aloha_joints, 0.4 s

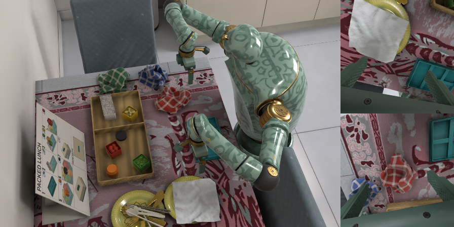R joints 127 44 -77 132 -106 124 -131, 382 -154 207, 0 0 -100, 0 100 0, 110. L joints 127 62 -84 115 158 -134 106, 474 293 208, 0 0 -100, 0 -100 0, 110. Torso joints 147. Base. Camera 786 1125 1629, -15 -60 -79, -97 26 -1
[2.222, 1.088, -1.471, 2.013, 2.754, -2.347, 1.849, 1.00, 2.209, 0.762, -1.335, 2.303, -1.852, 2.166, -2.288, 1.00, 0.147, 0.000, 0.000, 0.000]

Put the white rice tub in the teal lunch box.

[2.222, 1.089, -1.471, 2.014, 2.754, -2.347, 1.850, 1.00, 2.209, 0.761, -1.335, 2.304, -1.852, 2.166, -2.287, 1.00, 0.147, 0.016, -0.005, 0.000]
